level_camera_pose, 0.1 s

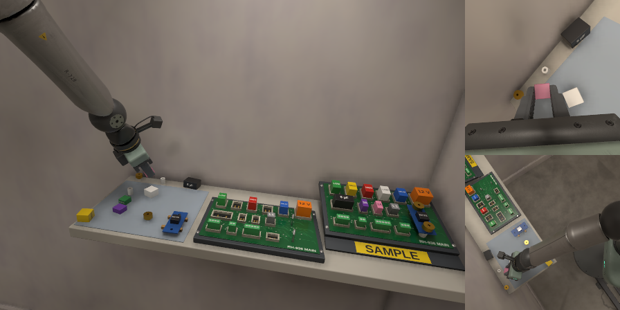R -225 340 703, 19 83 52, 60 33 -73, 24. Base. Camera 401, 2 37 93, 100 -6 0
R444585426519583552560533427024 B500500500

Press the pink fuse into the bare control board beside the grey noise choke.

R445585422518579559532552421000
